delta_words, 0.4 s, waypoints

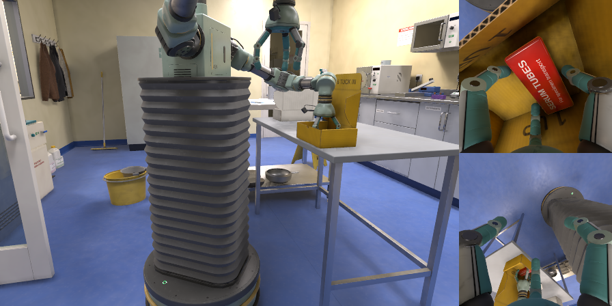R 143 -44 821, -3 100 1, -58 -3 81, 105, tips 0 -60 147, 52 30 147, -52 30 147. L 430 246 1268, 0 100 0, -17 0 99, 93, tips 0 56 147, 46 -27 147, -47 -27 146. Base. Camera 1071, 0 25 97, 100 1 0

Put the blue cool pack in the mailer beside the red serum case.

R right 0 tipaway 0 open 1t500500500i500500500m500500500 L left 7 up 84 near 1 open 1t500499500i501500500m500500500 B500500500
